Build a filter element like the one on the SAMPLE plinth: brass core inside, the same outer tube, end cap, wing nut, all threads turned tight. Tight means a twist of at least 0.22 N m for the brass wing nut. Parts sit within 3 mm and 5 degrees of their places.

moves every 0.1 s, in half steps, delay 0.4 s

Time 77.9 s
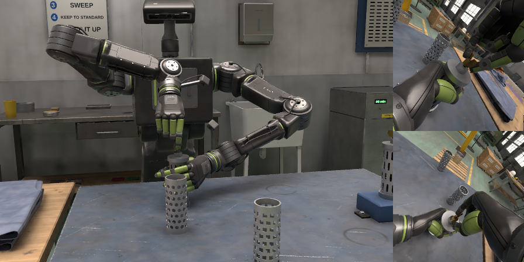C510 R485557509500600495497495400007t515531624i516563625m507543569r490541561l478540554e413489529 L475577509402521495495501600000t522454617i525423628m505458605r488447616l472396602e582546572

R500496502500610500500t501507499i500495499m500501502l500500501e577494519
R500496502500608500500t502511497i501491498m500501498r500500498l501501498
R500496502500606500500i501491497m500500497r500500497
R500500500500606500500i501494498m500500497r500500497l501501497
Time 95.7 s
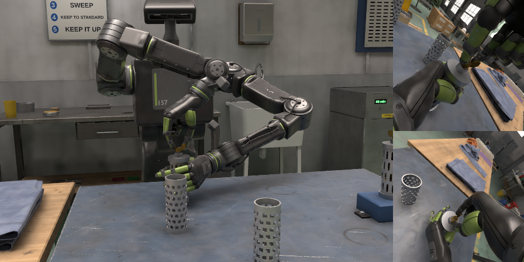C510 R486557509494600498402494482008t515531624i515564625m507543575r490540566l479539559e445487531 L475577509402521495495501600000t523454617i525423628m505458605r488447616l472396602e582546572

R496496502500574498500
R498490502500482500500t500500499e512490507
R500486504500408500500e537466522
R500484504500382500500e523460521
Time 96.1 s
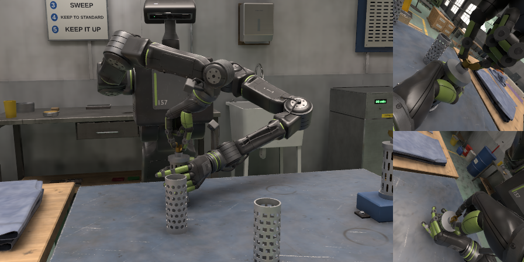C510 R486557509495600503424494565007t516531625i515563625m507543575r490540566l479539559e448495529 L475577509402521495495501600000t523454617i525423628m505458605r488447616l472396602e582546572

R498482502500378502500e497470510
R498482500498378500500t500499500e483458511
R498486500498380500500e475440520
R496490504500380502500e461442518 L498510506
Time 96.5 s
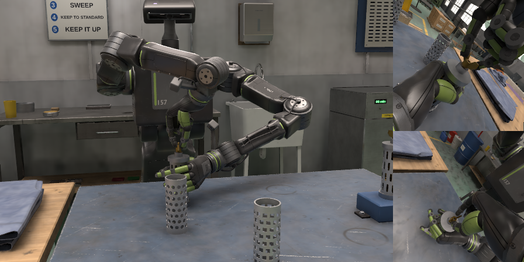C510 R486556509496600504425494566006t515531624i515563625m507543575r490540566l479539559e448493530 L475577509402521495495501600000t523454617i525423628m505458605r488447616l472396602e582545572

R496492504500380502500
R498496500500380500500e418478495
R498498500500380500500 L498508504
R496498502500382500500
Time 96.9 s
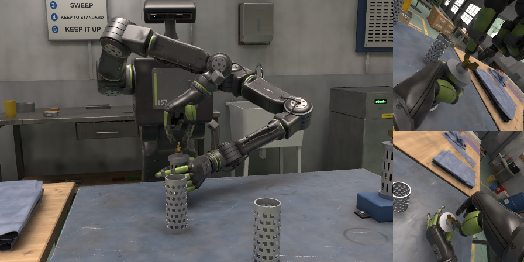C510 R486553509495600498402495482007t515531624i515563625m507543575r490540566l479539559e445483533 L475577509402521495495501600000t523454617i525423628m505458605r488447616l472396602e582546572

R496498502500380500500 L498510506
R498498502500380500500
R498498502500388500500e379532510 L498508506
R498498500500402500500
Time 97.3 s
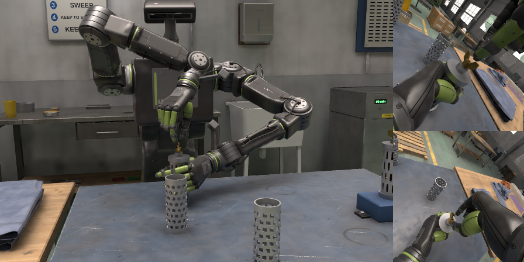C510 R486552509497600495453494412007t515530624i515563625m507543575r490540566l479539559e429477533 L475577509402521495495501600000t523454617i525423628m505458605r488447616l472396602e582546572

R498498498502414500500
R498510498502436498500
R498528498500470496500e480524499
R498532500500514498500e507520488
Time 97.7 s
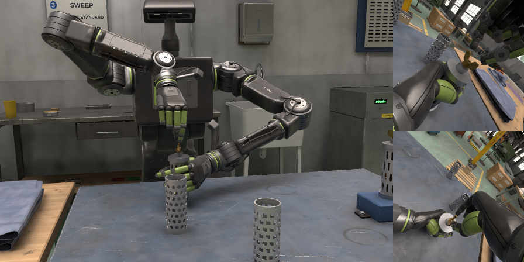C510 R486552509501600494537494407007t515530624i515563625m507543575r490540566l479539559e403481534 L475577509402521495495501600000t523454617i525423628m505458605r488447616l472396602e582546572

R500516502502556500500e535508480
R502502500502584500500e566490478
R502498500500604500500
R502500502498616500500t500501500
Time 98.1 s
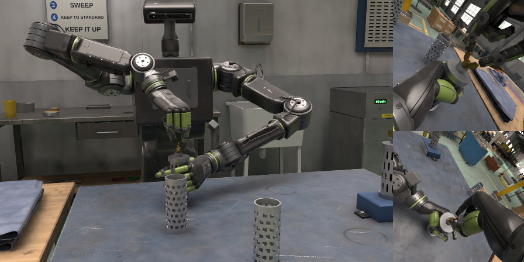C510 R485555509504600495575494434007t515530624i515563625m507543575r490540566l479539559e392487536 L475577509402521495495501600000t523454617i525423628m505458605r488447616l472396602e582546572

R502500500498622500500e633482488
R500500500500624502500
R498498502500624502500
R498500502500622502500t502502500e602518500
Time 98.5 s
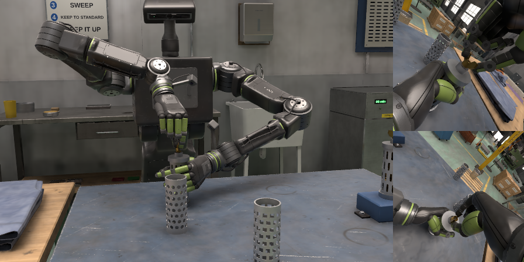C510 R485557509502600495529495405008t515530624i515563625m507543575r490540566l479539559e405486531 L475577509402521495495501600000t523454617i525423628m505458605r488447616l472396602e582546572

R498500502500622502500e592510510
R498500502500622500500t502502500e577514511
R500498502500620500500t502502500
R498498502500620500500
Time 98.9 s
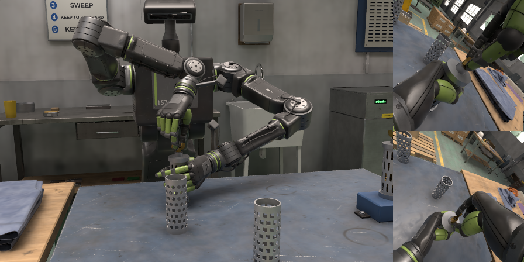C510 R485557509497600495444494417008t514530624i515563625m507543575r490540566l479539559e430485530 L475577509402521495495501600000t523454617i525423628m505458605r488447616l472396602e582546572

R498500502500620500500t501502500e522540493
R498500502500620498500e508526495
R498498502500620498500
R498498502500608498500
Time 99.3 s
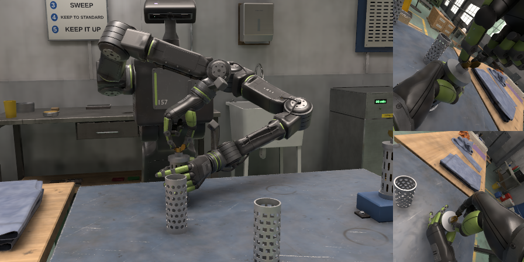C510 R486557509494600499400494493008t515531624i515563626m507543575r490540566l479539559e446489531 L475577509402521495495501600000t523454617i525423628m505458605r488447616l472396602e582546572

R498494502502530498500
R498488504500438500500i499501500e525480514
R500484506498390500500t500501500e533460522
R500484504500380502500t499499500e511468515
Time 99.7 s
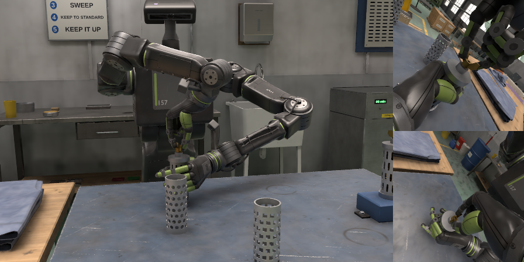C510 R486557509496600504432494573006t516531625i515562625m507543575r490540566l479539559e447495529 L475577509402521495495501600000t523454617i525423628m505458605r488447616l472396602e582546572

R498484500500378502500e490472507
R496484500500378500500e479444517
R496486502500380500500e467434520
R496490502500380502500e449446515
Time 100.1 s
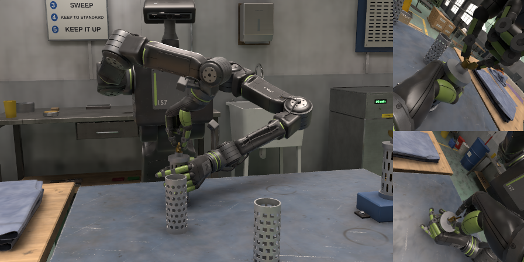C510 R486555509496600503418495557006t516532625i515563625m507543575r490540566l479539559e448492530 L475577509402521495495501600000t523454617i525423628m505458605r488447616l472396602e582546572

R496496502500380500500e428472499
R498496502500382500500 L498510504
R498496500500382500500
R498498502500380500500
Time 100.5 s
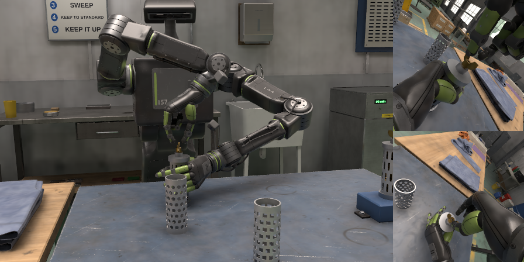C510 R486553509494600498405494471007t515531625i515563625m507543575r490540566l479539559e444481534 L475577509402521495495501600000t523454617i525423628m505458605r488447616l472396602e582546572

R496498502500380500500
R496498500500382500500 L498508504
R496498500500394500500e387534513
R498500500500408498500
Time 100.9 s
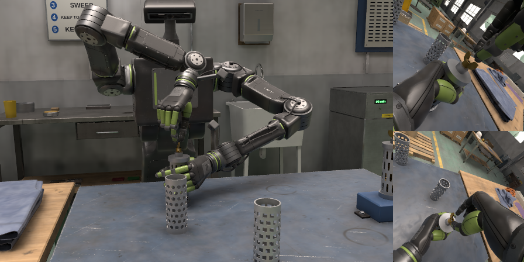C510 R486552509497600495462494408007t515531625i515563625m507543575r490540566l479539559e426477533 L475577509402521495495501600000t523454617i525423628m505458605r488447616l472396602e582546572

R500502500502422498500 L498508506
R498518498502452498500
R498532498
R500526500
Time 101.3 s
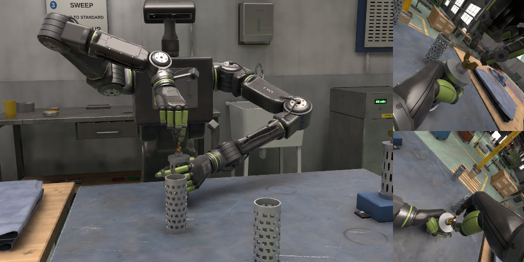C510 R485552509501600494545494411007t515531625i515563625m507543575r490540566l479539559e400482535 L475577509402521495495501600000t523454617i525423628m505458605r488447616l472396602e582546572

Re504500498
R500500500
R500500500500500500500
hold
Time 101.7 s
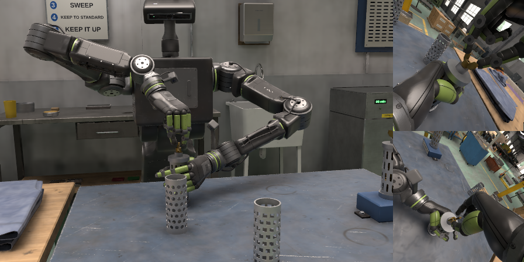C510 R485556509504600496575494434007t515531625i515563625m507543575r490540566l479539559e392488535 L475577509402521495495501600000t523454617i525423628m505458605r488447616l472396602e582546572

R498498502500506500500
R498498502500538500500e523504489
R502498502500572500500
R504500502500596500500
